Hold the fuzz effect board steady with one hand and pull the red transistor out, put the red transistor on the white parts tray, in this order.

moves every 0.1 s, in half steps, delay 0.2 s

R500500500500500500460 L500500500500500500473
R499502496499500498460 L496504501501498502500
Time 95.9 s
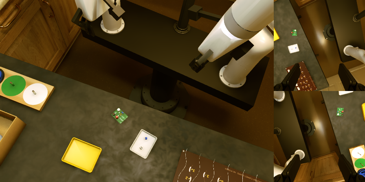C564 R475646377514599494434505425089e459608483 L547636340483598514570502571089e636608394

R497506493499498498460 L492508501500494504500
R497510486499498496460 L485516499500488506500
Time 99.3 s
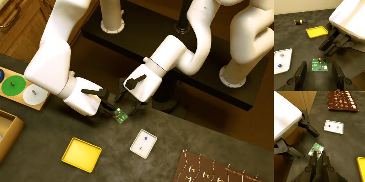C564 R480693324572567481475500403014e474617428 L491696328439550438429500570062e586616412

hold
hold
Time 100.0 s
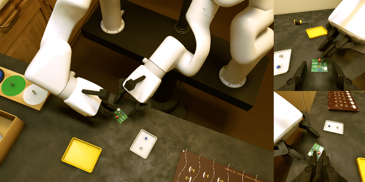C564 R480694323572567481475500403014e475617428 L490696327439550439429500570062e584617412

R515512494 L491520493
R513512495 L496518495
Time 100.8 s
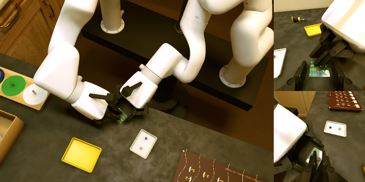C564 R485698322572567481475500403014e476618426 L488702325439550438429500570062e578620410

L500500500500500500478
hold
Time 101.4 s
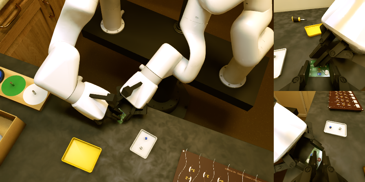C564 R485698322572567481475500403014e476618426 L488702325439550438429500570049e578620410

hold
L500506500
L500508500
L501512502
L501514502
hold
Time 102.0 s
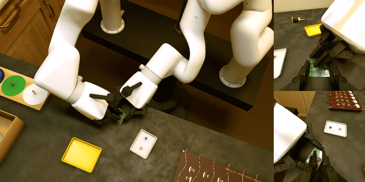C564 R485698322572567481475500403014e476618426 L488702325439550438429500570049e577620410

R500500500
hold
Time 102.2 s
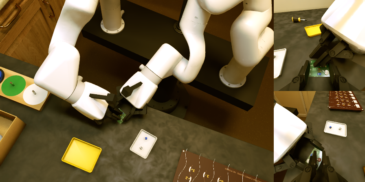C564 R485698322572567481475500403014e476618426 L488702325439549438429500570049e577620410

hold
R500504500
R500508500
R500510500
R500506500
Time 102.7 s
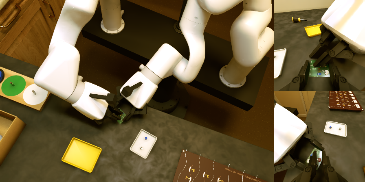C564 R485698322572567481475500403014e476618426 L488702325439549438429500570049e577620410

R500502500
R500502500500500500486
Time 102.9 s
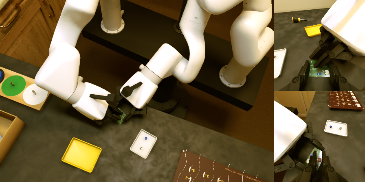C564 R485699322572567481475500403014e476618426 L488702325439549438429500570049e577620410

hold
hold
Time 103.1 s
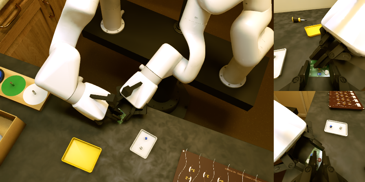C564 R485699322572567481475500403014e476618426 L488702325439549438429500570049e577620410

hold
R500500500
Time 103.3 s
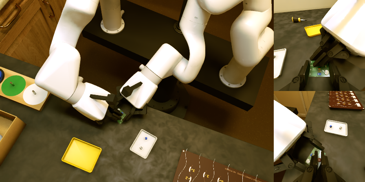C564 R485699322572567481475500403008e476618426 L488702325439549438429500570049e577620410

R500498500
R500496500
hold
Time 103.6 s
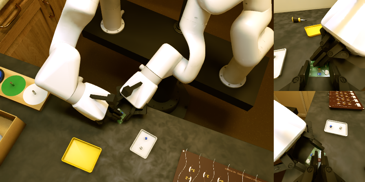C564 R485699322572567481475500403007e476618426 L488702325439549438429500570049e577620410

R500494500
R500492500
R500492500
R500492500
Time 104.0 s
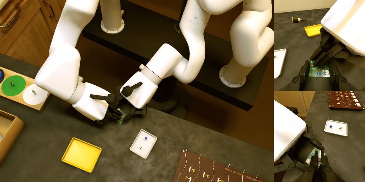C564 R485699322572567481475500403007e476618426 L488702325439549438429500570049e577620410

R500494500
R500496500
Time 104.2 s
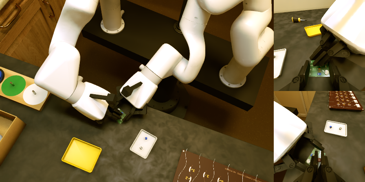C564 R485698322572567481475500403007e476618426 L488702325439549438429500570049e577620410

R500492500
R500488500
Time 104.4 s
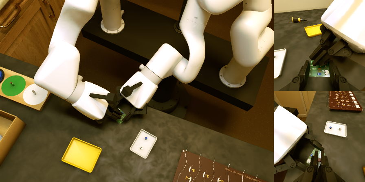C564 R485697322572567481475500403007e476618427 L488702325439549438429500570049e577620410

R500488500
R500492500
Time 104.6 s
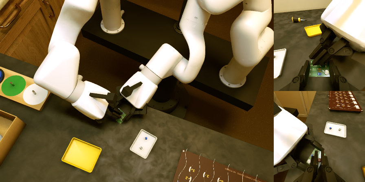C564 R485696322572567481475500403007e476618427 L488702325439549438429500570049e577620410

hold
hold
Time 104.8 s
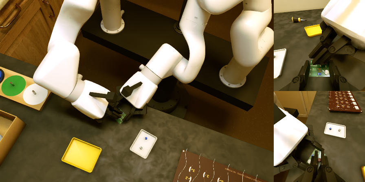C564 R485695322572567481475500403007e476617427 L488702325439549438429500570049e577620410

L501508502501500497513
L501502502
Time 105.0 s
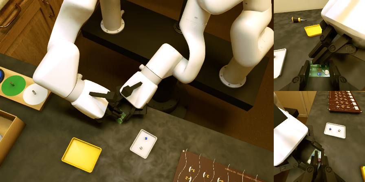C564 R485695322572567481475500403007e476617428 L488702325439549438429500570049e577620410

L501500502
R499498498 L500496504502502499500
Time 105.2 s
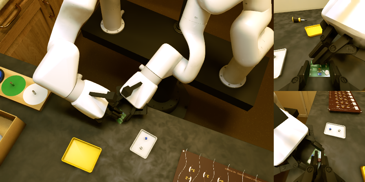C564 R485695322572567481475500403007e476617428 L488702324439549438428500570056e577621410

R506492493 L504486499
R512486487500502500500 L510478503
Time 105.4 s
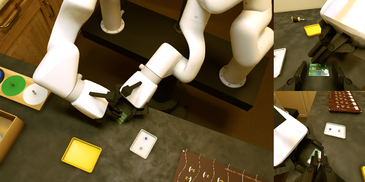C564 R485695322572567481475500403007e476617427 L488702325439550438429500570062e577620410

R518486485500508500500 L523476511
R517488483500518500500 L542476516
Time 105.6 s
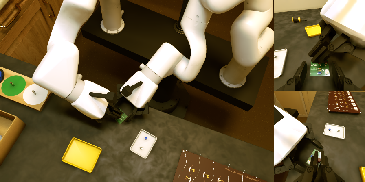C564 R486694321572567481475500403007e476617427 L489701325439550439429500570062e578619410

R520490480500526500500 L559474521e565468497
R523492476498530501500 L567472526500502500527
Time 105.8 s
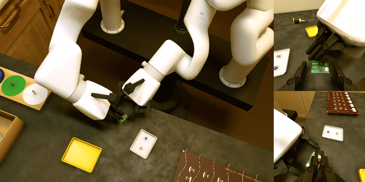C564 R488693319571567479471500404007e476617428 L491698326439550439429500571062e582618410

R524494474498532501500 L572472527502504499500
R525494476498530501500 L569476525501506497500e596472490
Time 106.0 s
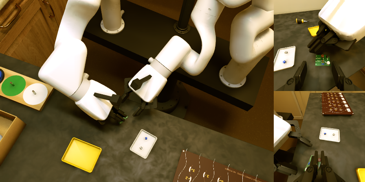C564 R490692317569567473463501407007e477616430 L497696329439550439429500571062e588614410

R523496475500530500500 L569480525502508495500e599486512
R525500476500532500500 L573476528502510493500
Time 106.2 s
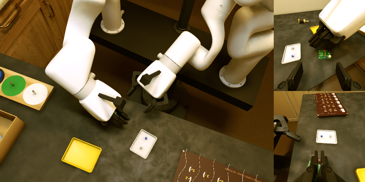C564 R492691315566567465453500412007e478615432 L504693332438551441431500572087e598611408

R528500472500534500500 L580470530504510494500
R532502471498536501500 L580468530505512496500
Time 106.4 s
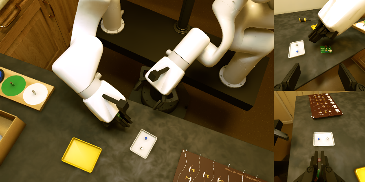C564 R494691312562567459445501417007e479614434 L511691335437553443433501574089e607609409

R531506469499538503500 L575470530507512495500
R527510471500538500500e534506500 L565474527507510495500
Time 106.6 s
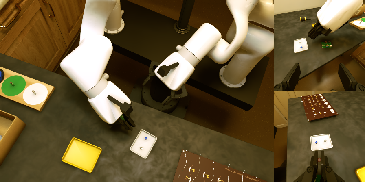C564 R497691310557567452435501424007e481614435 L519688338436554446436501577089e619610414

R527512475500534500500 L553476523505508496500
R519514478498530501500 L540484517503506497500
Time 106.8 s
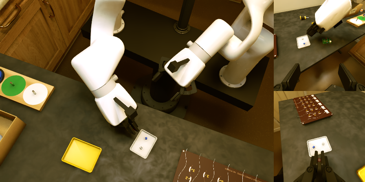C564 R500691307550567445426500433007e483614435 L526686341435556449439501579089e634613417

R517512483499524503500 L528488513
R512512487500516500500 L515494507502502499500
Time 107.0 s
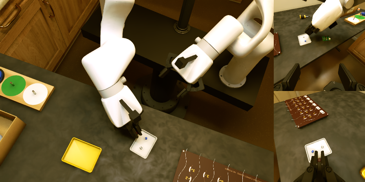C564 R503693304544567440419501442007e486615435 L531684343434558452441500581089e646619420

R511512489500508500500
R504508492
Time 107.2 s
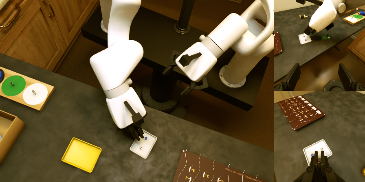C564 R504694303539567437415500448007e489616435 L534683344434558453442500581089e653624423

R503504497
hold
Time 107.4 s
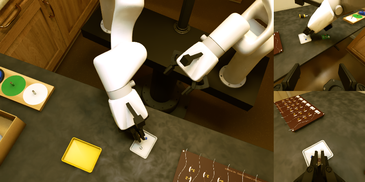C564 R505695302538567436414500450007e490616434 L534683344434559453442500582089e654625423

R500502500
hold
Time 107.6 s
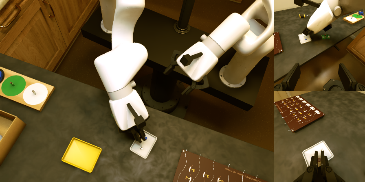C564 R505695301537567436414500450007e490617433 L534683344434559453442500582089e654625423

hold
R500506500
R499512498
R499518498
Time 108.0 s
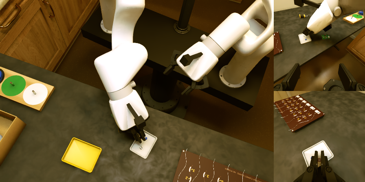C564 R505695301538567436414500450007e490617433 L534683344434559453442500582089e654625423

R499516498
R499512498
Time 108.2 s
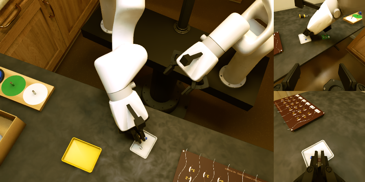C564 R505697301537567436414500450007e491617432 L534683344434559453442500582089e654625423

R499510498
hold
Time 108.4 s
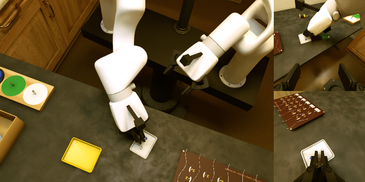C564 R505698301538567436414500450007e491618432 L534683344434559453442500582089e654625423

hold
hold
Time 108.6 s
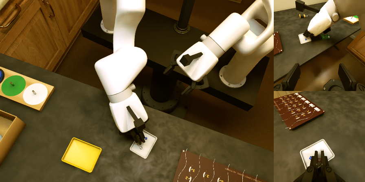C564 R505699301538567436414500450007e491618431 L534683344434559453442500582089e654625423

R500500500500500500510
R500500500500500500508
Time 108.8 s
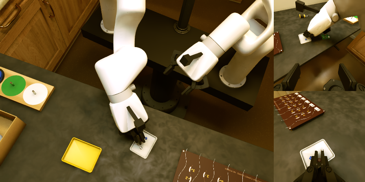C564 R505699301538567436414500450007e491618431 L534683344434559453442500582089e654625423

hold
hold
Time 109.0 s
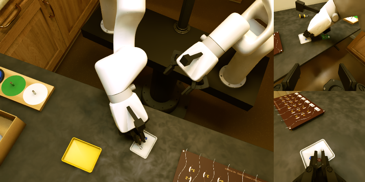C564 R505699301538567436414500450015e491618431 L534683344434559453442500582089e654625423

R498498501
R498488501
